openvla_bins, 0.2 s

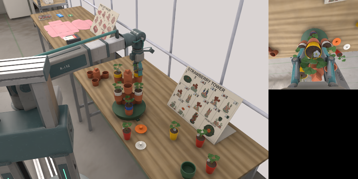R 22 -112 1414, 1 81 59, 45 53 -72, 50. Base. Camera 1729, -2 -81 -59

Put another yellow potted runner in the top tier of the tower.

128 129 129 128 128 128 204 128 128 128
